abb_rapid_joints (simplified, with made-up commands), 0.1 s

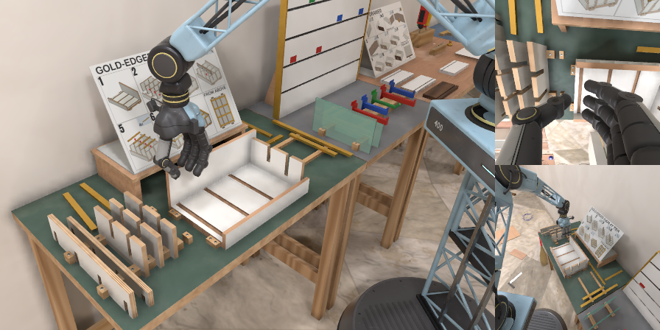R joints -7 49 -23 88 21 49 119, 796 -111 171, -2 -2 -100, -79 -61 3, 20, tips 0 -23 176, 30 20 179, 0 20 178, -30 20 178. Torso joints 587. Base. Camera 794 799 768, -15 -82 -55, -99 15 3
MoveAbsJ [-6.8,48.6,-22.7,88.1,21.0,48.8,118.9], v10, fine, tool0;
g_MoveTo 19.9;
Set_thumb [0.0,-23.0,175.6];
Set_index [30.3,20.2,178.7];
Set_middle [0.0,20.3,178.3];
Set_ring [-30.3,20.1,178.2];
Set_torso [586.9];
Set_base [0.0,0.0,0.0];

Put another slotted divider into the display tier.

MoveAbsJ [-7.8,52.9,-22.4,79.1,21.7,52.9,122.3], v400, fine, tool0;
g_MoveTo 20.2;
Set_thumb [0.0,-22.6,175.6];
Set_index [30.3,19.8,178.6];
Set_middle [0.0,19.9,178.3];
Set_ring [-30.3,20.0,178.1];
